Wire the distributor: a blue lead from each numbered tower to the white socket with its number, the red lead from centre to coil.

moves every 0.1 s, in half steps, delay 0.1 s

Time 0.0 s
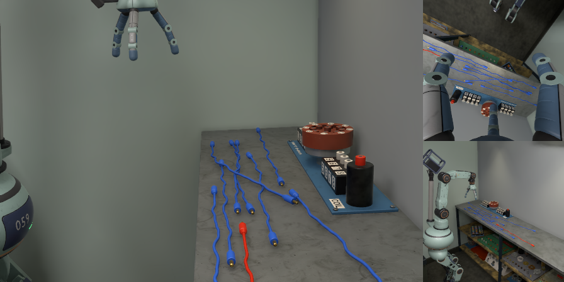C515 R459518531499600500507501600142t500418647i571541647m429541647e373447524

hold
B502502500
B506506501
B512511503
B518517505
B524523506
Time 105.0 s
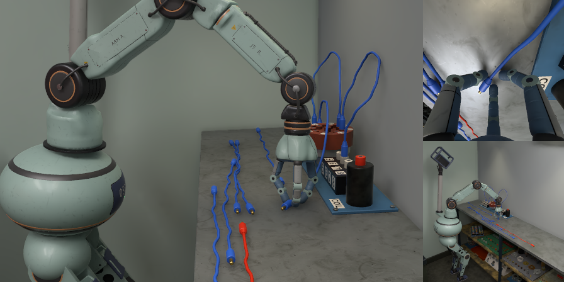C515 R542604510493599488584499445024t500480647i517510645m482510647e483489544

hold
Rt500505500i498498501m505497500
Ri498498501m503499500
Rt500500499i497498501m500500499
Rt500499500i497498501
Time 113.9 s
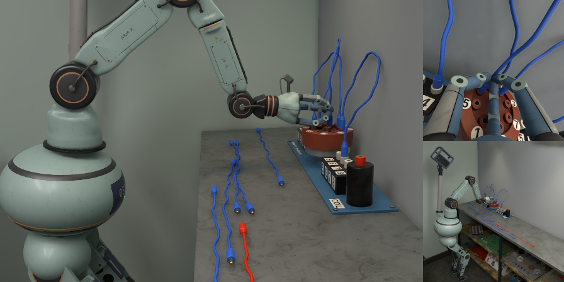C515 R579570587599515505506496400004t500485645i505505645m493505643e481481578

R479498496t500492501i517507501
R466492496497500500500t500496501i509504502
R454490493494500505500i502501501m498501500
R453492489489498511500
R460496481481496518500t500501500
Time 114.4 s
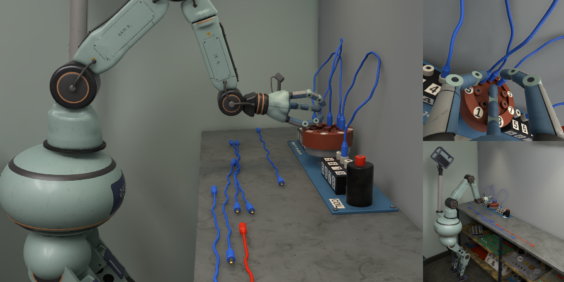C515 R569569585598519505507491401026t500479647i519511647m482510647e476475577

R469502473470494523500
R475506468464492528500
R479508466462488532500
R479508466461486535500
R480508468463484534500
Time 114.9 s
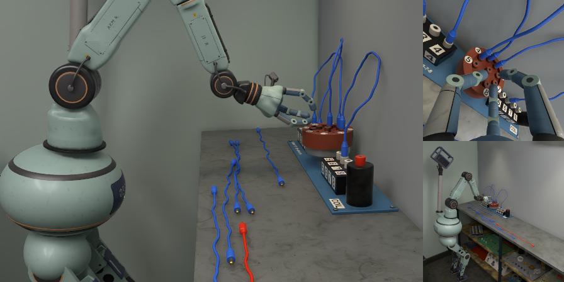C515 R561571577589546503522464410026t500479647i518511647m482510646e465465572

R481510466465482533500
R481510466465480533500
R481508466465480533500
R481508469467478533500
R484508470472478532500
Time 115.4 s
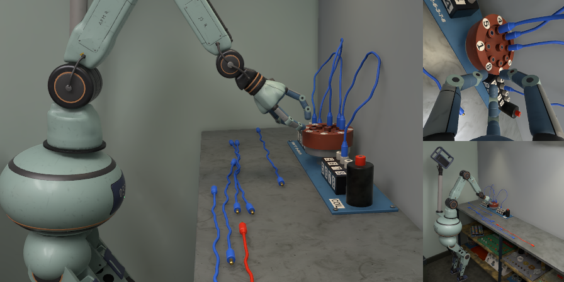C515 R555574568570571500552449432026t500479647i518511647m482510646e458460569

R484510467472476532500
R481512466471472535500
R480510465474472538500
R481510466477470538500
R481512466478468540500
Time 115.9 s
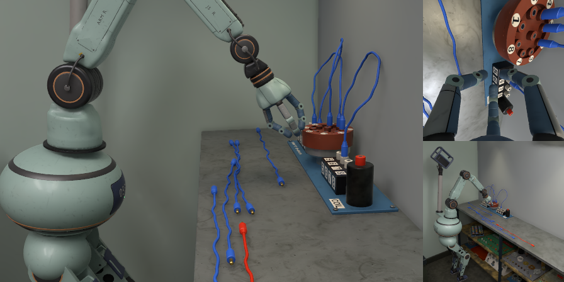C515 R549577559544590495582458461026t500479647i518511647m482510646e459461567

R483512465478468540500
R483512465481468540500
R483512468484470541500
R483518472488474537500
R487524477492478532500
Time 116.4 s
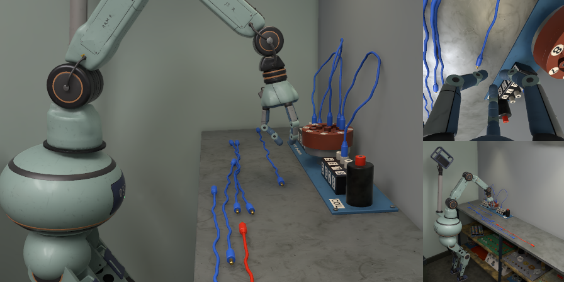C515 R544581550511599488599488492025t500480647i518511647m482510646e467467565

R492530483494484522500
R495534491497492512500
R498528497
R499520498498500501500
R500510500
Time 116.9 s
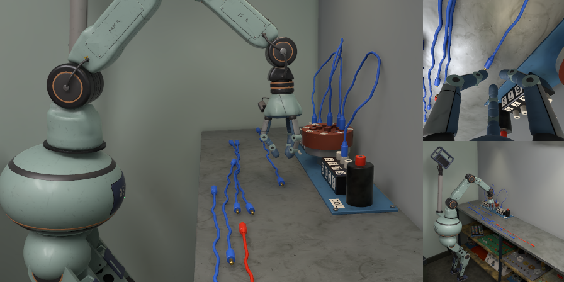C515 R542588547500599486600500500025t500480647i518511647m482510646e473472564

R500504500500500500500
hold
hold
hold
R500508503
R498518507500498500500
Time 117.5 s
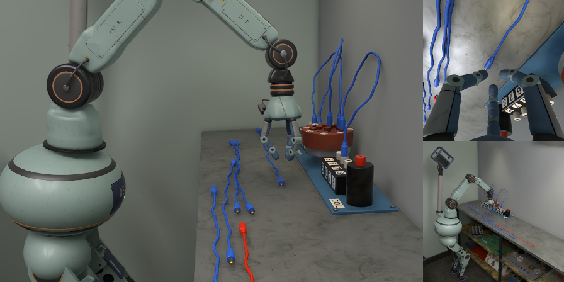C515 R542589547500599486600500500025t500480647i518511647m482510646e474473564

R493536513
R490548516500498500500
R491550512500498500500
R495542506500498500500
R497534502
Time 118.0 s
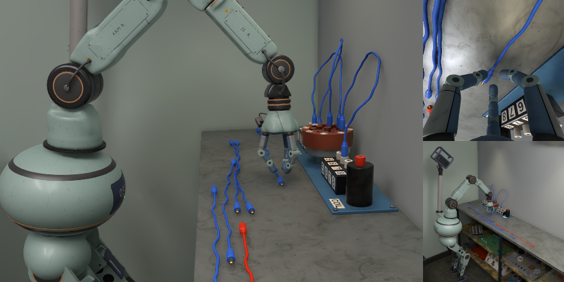C515 R540600550500599486600500502025t500480647i518511647m482510646e478477565

R500526500
R502518499
R500510500
R499506498
R499506498
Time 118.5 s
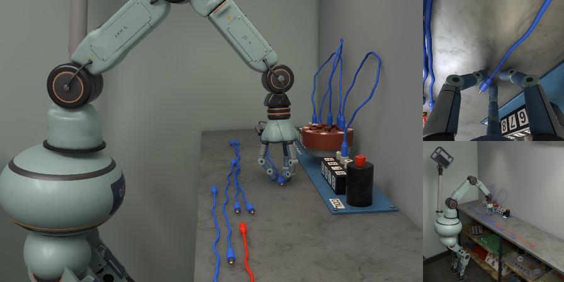C515 R540604551501599486600500502024t500480647i517510646m482510646e480479565

hold
Ri501501502
Rt500505500i498499502m504498500
Ri498499501
Rt500505500i497498501m504498500
Rt500505500i497498501m504498500
Rt500499500m500500499
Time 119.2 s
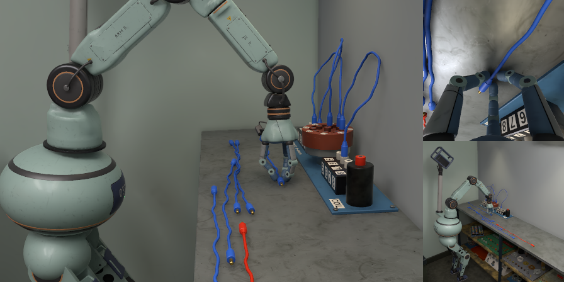C515 R540604551500599486600500502016t500485647i512507646m485509647e480479565

Rt500499500i497498501
Ri497498501m499499500
Ri497498501
Ri496498500
hold
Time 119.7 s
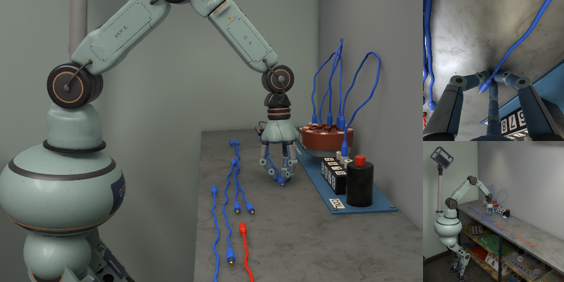C515 R540604551501599486600500502013t500484647i508505646m484509647e480479565

Ri496498500m500500499
Ri496498500
Ri496497500
Ri496497500
Rt500501500i499499500
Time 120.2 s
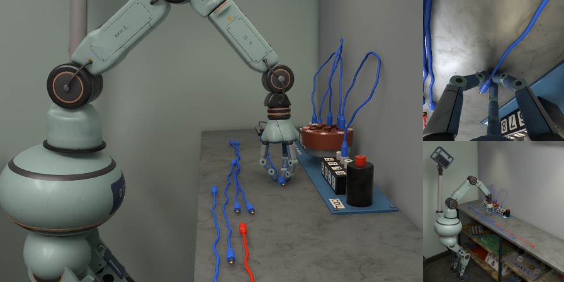C515 R540604551500599486600500502011t500483647i504503647m484510646e480479565

Rt500515493i484490488m517490491
Rt500527484i470482471m531482477
Rt500535475i462478456m537478465
Rm529482471
hold
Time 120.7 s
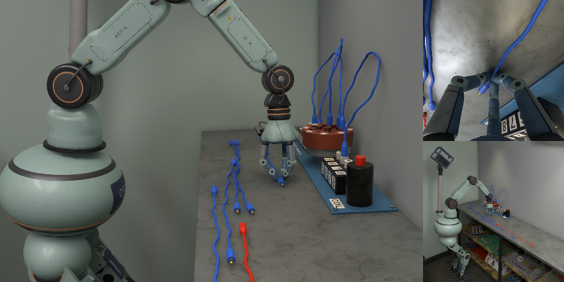C515 R540604551500599486600500502000t500487646i504503646m495504641e480479565

hold
hold
R499496498
R499486498
R500470500500500497500t500531478i464478460m526484475
R501458502501502494500t500526483i468481469m521487482
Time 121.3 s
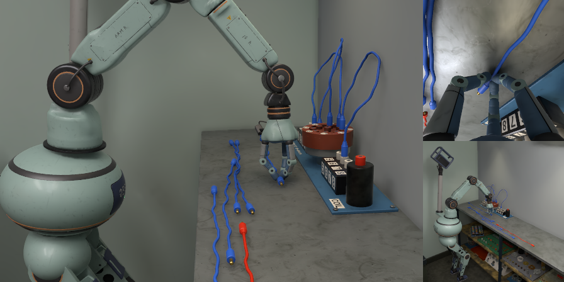C515 R540602550500599486600500502000t500487646i504503646m495504641e478477565

R505454503499508488500t500521488i474484478m515490489
R512456506500512480500t500516492i479487484m510493494
R517460509502516470500
R520462510506522462500
R521466511511526459500t500517491m511492492
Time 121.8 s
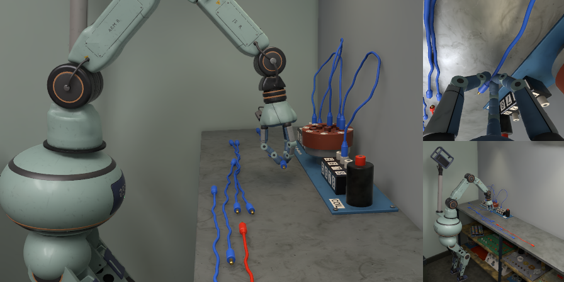C515 R544591552518597486598481492001t500486646i504503647m494505642e469468566

R524468512514526459500
R524468512518522461500t500519490i477486481m513491491
R523470513520522461500t500517491i479487483m511492492
R523470510523522462500
R523470510527520463500
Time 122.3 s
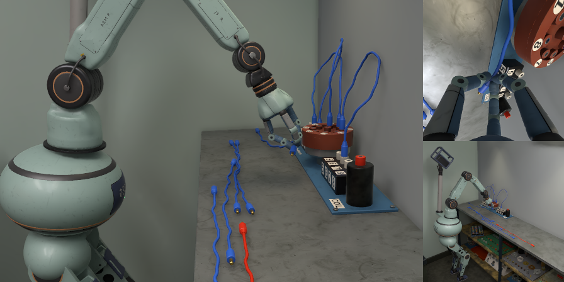C515 R551582555550586492579450465001t500486646i504503647m494505642e461462566

R524468512533520464500
R525468513537518466500
R527468512540516466500
R526470510541514468500
R526470510545512470500t500519490i477485481m513491491
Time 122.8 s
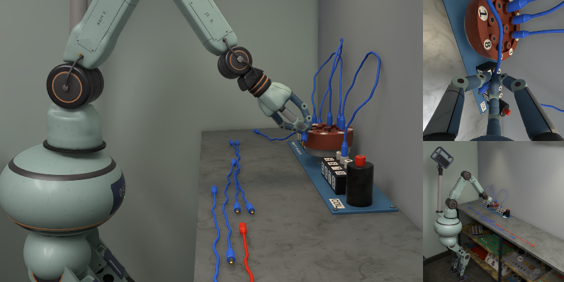C515 R559572559575566505553445436001t500486646i504503647m494505642e460462564

R526470510546510472500t500522487i473483476m517489487
R526470510546506474500t500519490i477485481m513491491
R525472509547504476500t500522487i473483476m517489487
R526472510550502476500t500519490i476485481m513491491
R527472509551498478500t500522487i473483476m517489487
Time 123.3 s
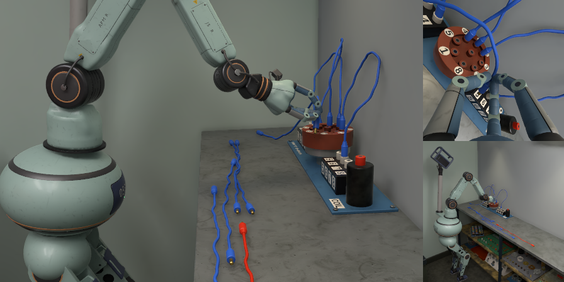C515 R566564562590539522535468412001t500487646i504503647m495505642e466466560

R530476512550494479500t500525484i469481471m520487483
R531484511545494483500t500528481i466479466m524485479
R533498513531494488500t500531478i463478460m527483474
R532510515518494491500t500534475i461476455m529482470
R528520513509498495500
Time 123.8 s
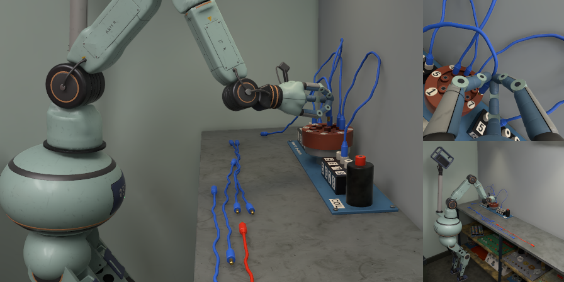C515 R575559566592514536537497407000t500487646i504503647m495504642e476476556

R523524510503500498500
R515520506t500529480i465479463m524484477
R507514502t500524485i470482472m519487484
Rt500518490i476485481m512491491
Rt500517491i478486483m511492493
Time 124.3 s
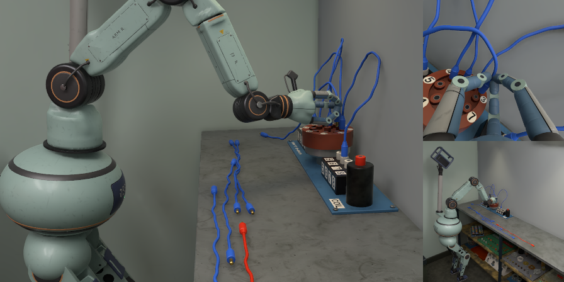C515 R579564568592511537537499407000t500487646i504503647m495504642e480481556

hold
Rm511492492
hold
hold
R497502502500500503500
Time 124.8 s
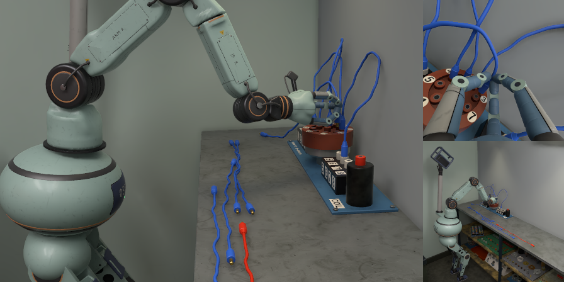C515 R579564568592511537537498407001t500486647i504503647m495505642e480481556

R492504503
R494508502500500503500
R500510500
R506512501
R507512499
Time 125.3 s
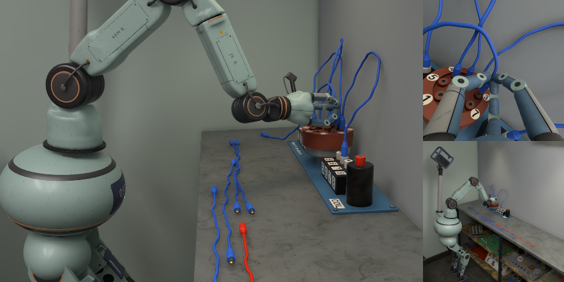C515 R579566568592513537537499407001t500486647i504503647m495505642e480481556

R504512499
R500512500
R498512501
R498512501t500519489i476485480m513491490
R500512500t500523487i472483476m517488487
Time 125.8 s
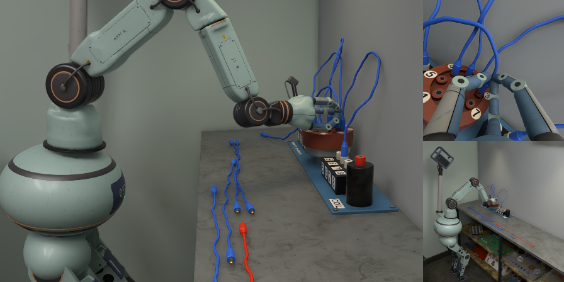C515 R579568568592512537537499407001t500486647i504503647m495505642e482483556

Rt500526484i469481471m521486483
Rt500529480i466479465m524484478
Rt500532478i463478460m527483474
R500506500t500534474i461476454m529481469
R500520500m529481470
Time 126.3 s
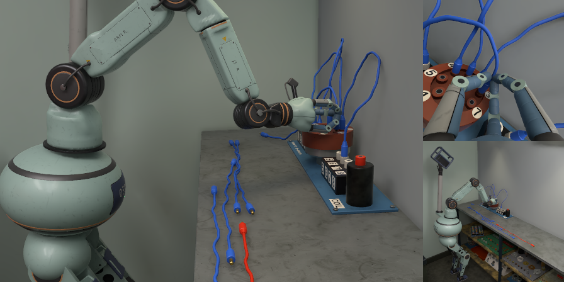C515 R579569568592512537537499407000t500487646i504503647m495505642e482484556

R500536500t500534475
R498548501
R500550500
R502550499
R502544499
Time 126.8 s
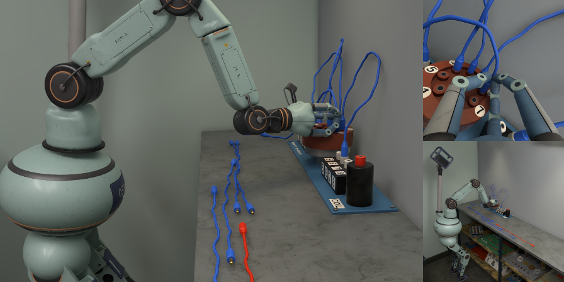C515 R579571568592509537537498407001t500487646i504503647m497506642e485488555

R502524499
R502506499
R502504499
hold
hold
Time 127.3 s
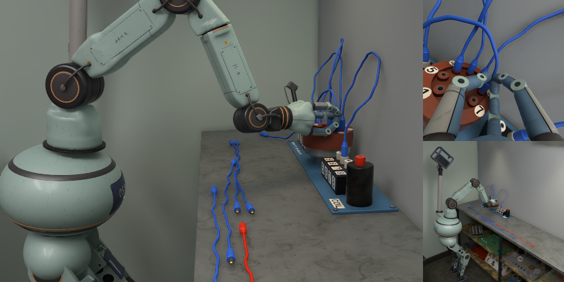C515 R579571568592512537537499407000t500487646i504503647m496505642e483486556

R500504500t500531478i463478460m525482474
R500502500t500517489i480488481m512490490
Rt500500498i504502497m494501502
R499502498t500493501i514507500m487505505
R492502496t500492501i515508500m487505505
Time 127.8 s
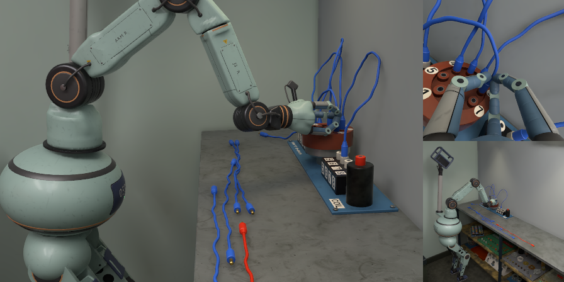C515 R579571568592513537537499407004t500486646i506505646m494506642e483485556

R482498494t500492501i512506501m489504504
R470492491t500498500i505502501m494502502
R461488492501500504500i501500501m498501501
R458486508503502513500i499499500
R458486528503506523500m500500499
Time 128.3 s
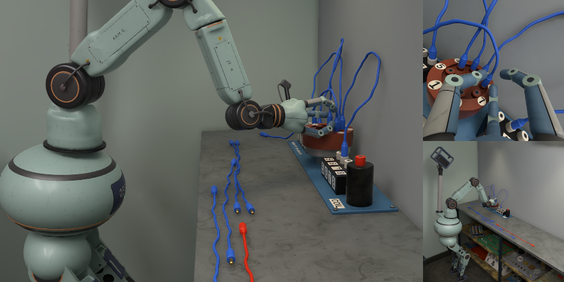C515 R572569567592515536537501407027t500479647i519511647m482510647e478479556

R467488549504506528500i499500500
R475488565505506532500
R478490573506510536500
R478492578507510538500
R478494578508510537500
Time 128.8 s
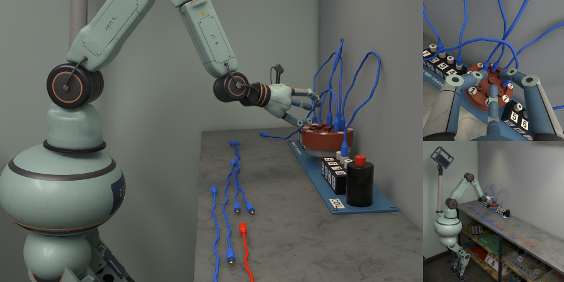C515 R564566582587539531527514405026t500479647i518510647m482510646e465465568

R479494580508512537500
R481496576507514535500
R479500574507514532500
R479502574507514532500
R479504577507514535500
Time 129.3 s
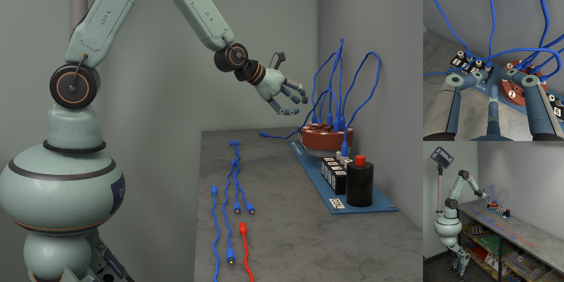C515 R558566603574563525509528404026t500479647i518510647m482510646e457460577

R481504576507516535500
R481506576507516535500
R479510577506518536500
R479512580504520538500
R480514579503520536500
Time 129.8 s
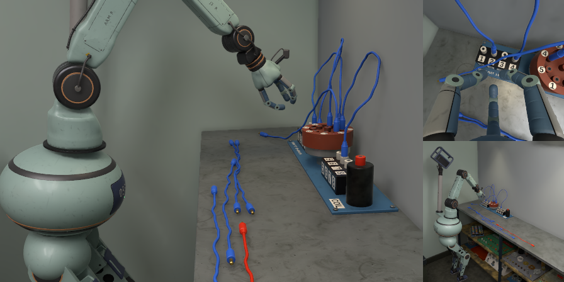C515 R553568624553583519483533407026t500479647i518511647m482510646e458462586

R479516574504520535500
R481516573503522536500
R482518578502522539500
R480522582501524540500
R480524579500524538500
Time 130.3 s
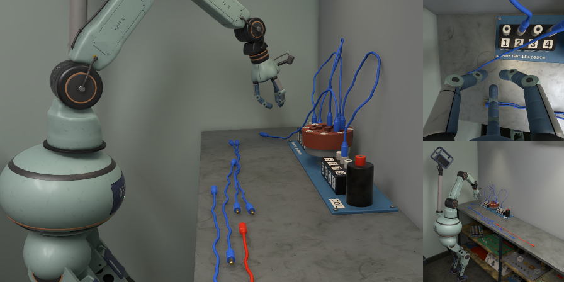C515 R547573645525596513453524415026t500479647i518511647m482510646e467473599

R479524574498522537500
R481526570499520534500
R485532562498516530500
R486538554500514526500
R491538537501510517500
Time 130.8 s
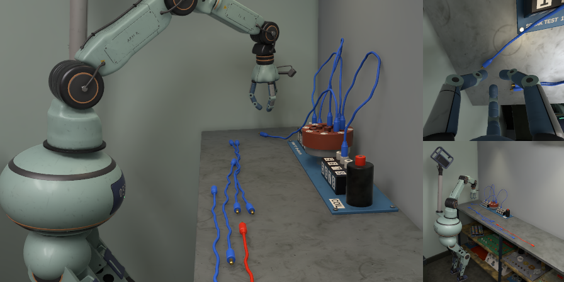C515 R542581664496599509433504426026t500479647i518510647m482510646e477492612

R495536519500504510500
R498528507
R501520502
hold
hold
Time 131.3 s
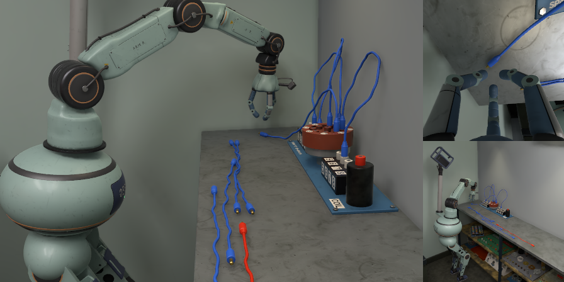C515 R541588668490599510431500428026t500479647i518510647m482510646e480498614

R500500500
hold
hold
R502510496
R507520492
R512534486
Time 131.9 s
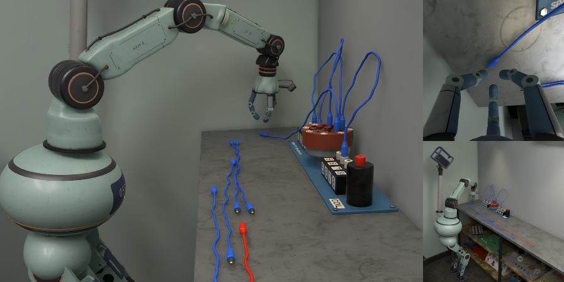C515 R541591667490599510431500428026t500479647i518510647m482510646e480499614

R515544483
R513548487
R508544491
R503536495
R500528500
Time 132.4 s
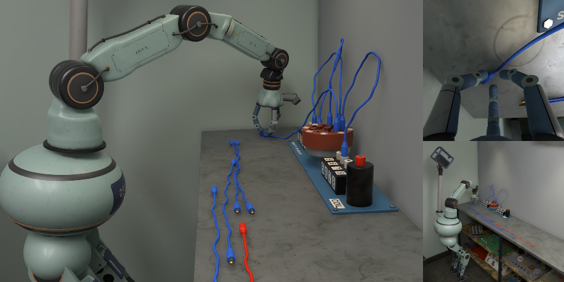C515 R544602664490599510431500428026t500479647i518510647m482510646e483505614

R498518501
R500510500
R500506500
hold
hold
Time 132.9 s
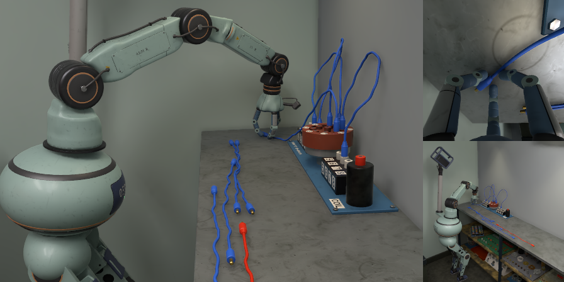C515 R544604664490599510431500428025t500479647i516510646m482510646e484506614

Ri502500501
Rt500505500i498498501m504498500
Ri497498501
Rt500505500
Rt500505500i497498500m504498500
Rt500505500i497498500m504498500
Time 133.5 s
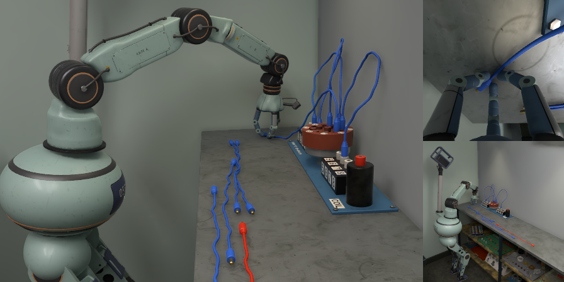C515 R544604664490599510431500428015t500485647i513508646m486508646e484506614

Rt500500499i497498501m504498500
Rt500499500m504497500
Ri496497500m504497500
Ri496497500m504497500
Ri496497500m505497500
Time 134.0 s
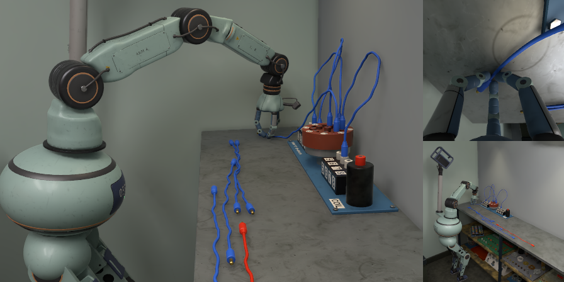C515 R544604664490599510431500428009t500484647i509506647m491506647e484506614

Ri496497500m505497499
Ri496497500m505496499
Rt500501499i495497500m506496499
Ri495497499
Ri494497499m507496498
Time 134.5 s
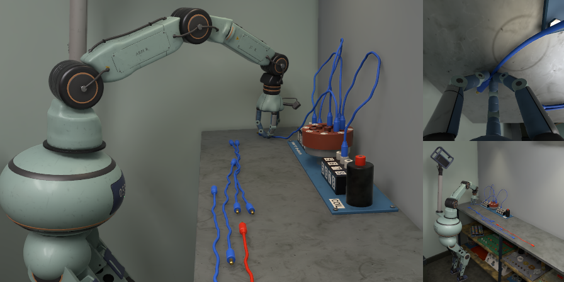C515 R544604664490599510431500428005t500483648i506503648m493503649e484506614

Rt500516492i482490487m519489486
Rt500529483i468482471m534481469
Rt500538473i460478453m541477451
Rt500536474i460478454m541477452
hold
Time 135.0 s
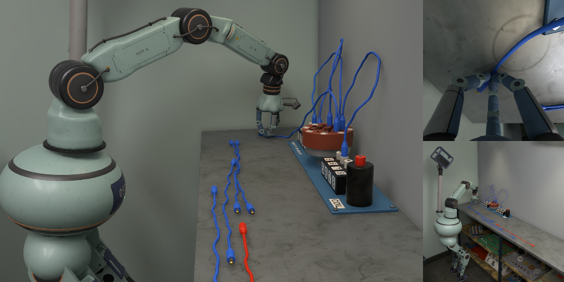C515 R544604664490599510431500428001t500485647i505502647m495502647e484506614

Rm540478453
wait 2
R500500500t500532478i464480461m537479460
R500498500t500519489i480489481m520489481
Rt500501498i504503496m497503496
R500498500t500494500i513508500m487508499
